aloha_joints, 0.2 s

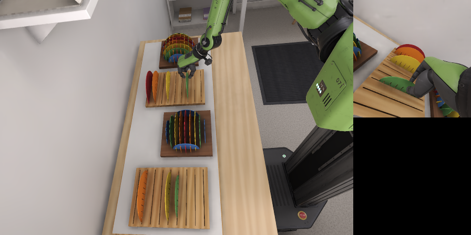R joints -55 132 112 -30 140, 501 -365 88, 6 0 -100, 98 -17 6, 5, tips 15 33 124, 16 61 125, 6 44 74, -10 40 66. Torso joints 735. Base. Camera 451 337 843, 12 -53 -84, -99 2 -15
[-0.968, 2.303, 1.960, -0.527, 2.442, 0.05, 0.015, 0.033, 0.124, 0.016, 0.061, 0.125, 0.006, 0.044, 0.074, -0.010, 0.040, 0.066, 0.735, 0.000, 0.000, 0.000]

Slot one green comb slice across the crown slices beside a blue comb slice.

[-0.969, 2.304, 1.961, -0.529, 2.443, 0.04, 0.015, 0.034, 0.124, 0.016, 0.059, 0.125, 0.006, 0.044, 0.074, -0.010, 0.040, 0.066, 0.735, 0.000, 0.000, 0.000]
